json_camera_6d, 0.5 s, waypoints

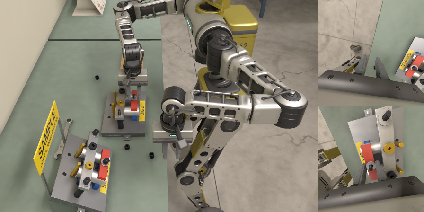R -100 -37 1320, -1 76 65, -100 1 -2, 27. L 37 146 988, -1 76 65, -100 1 -2, 26. Base. Camera 924, 0 -76 -65
{"right": {"position": [-0.100, -0.037, 1.320], "rotation": [0.018, 0.653, -0.757, -1.000, 0.006, -0.019], "gripper": 0.027}, "left": {"position": [0.037, 0.146, 0.988], "rotation": [0.018, 0.647, -0.762, -1.000, 0.008, -0.017], "gripper": 0.026}, "base": [0.000, 0.000, 0.000]}

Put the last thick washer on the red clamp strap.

{"right": {"position": [-0.100, -0.037, 1.319], "rotation": [0.018, 0.653, -0.757, -1.000, 0.006, -0.019], "gripper": 0.042}, "left": {"position": [0.037, 0.146, 0.988], "rotation": [0.018, 0.647, -0.762, -1.000, 0.008, -0.017], "gripper": 0.026}, "base": [0.000, 0.000, 0.000]}
